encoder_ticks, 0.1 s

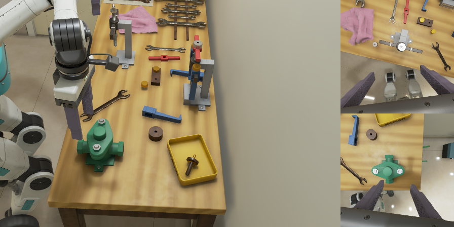R joints 114 -16 79 109 62 98 114, 308 -471 182, 0 0 -100, -51 -86 0, 75. L joints 126 7 -97 72 125 -98 66, 441 -4 237, 0 0 -100, 0 -100 0, 128. Torso joints 288. Base. Camera 249 -1085 863, 30 62 -73, 93 -36 7
3347,1867,2952,3287,2759,3161,3341,75,3478,2125,940,2868,3466,931,2795,128,288,0,0,2048

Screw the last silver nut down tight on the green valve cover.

3377,1848,2934,3299,2718,3174,3334,115,3478,2125,940,2868,3466,931,2794,128,288,0,0,2048
